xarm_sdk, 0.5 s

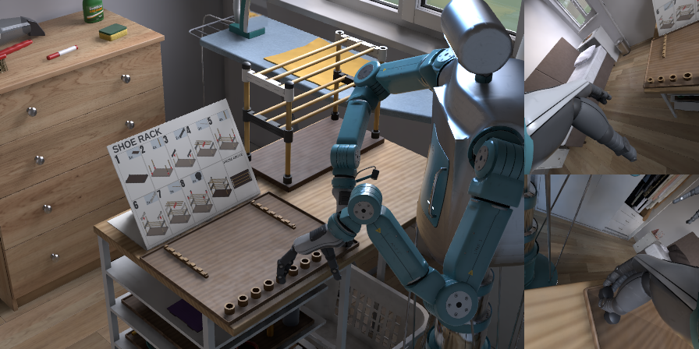R 317 -106 32, 0 0 -100, 11 99 0, 21, tips 15 27 125, 25 63 126, 6 64 125. L 443 311 234, 0 0 -100, -100 0 0, 96, tips 15 12 123, 21 -106 124, 4 -106 125. Base. Camera 556 1741 1362, -1 -85 -52, -100 1 0
right.set_servo_cartesian([317.2, -105.7, 31.5, -179.9, 0.2, 173.7])
right.set_gripper_position(188)
right.move_thumb(15.2, 27.2, 124.6)
right.move_index(24.5, 62.9, 126.1)
right.move_middle(6.3, 64.0, 125.3)
left.set_servo_cartesian([443.4, 310.7, 233.5, 180.0, 0.0, -90.0])
left.set_gripper_position(850)
left.move_thumb(15.2, 12.0, 123.1)
left.move_index(21.2, -105.7, 124.2)
left.move_middle(4.1, -106.2, 125.3)
base.move(0.0, 0.0, 0.0)

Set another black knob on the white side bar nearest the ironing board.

right.set_servo_cartesian([317.2, -106.0, 31.1, -179.9, 0.2, 173.7])
right.set_gripper_position(43)
right.move_thumb(16.1, 38.8, 121.6)
right.move_index(23.3, 56.4, 124.4)
right.move_middle(6.3, 60.7, 124.1)
left.set_servo_cartesian([443.4, 310.6, 233.6, 180.0, 0.0, -90.0])
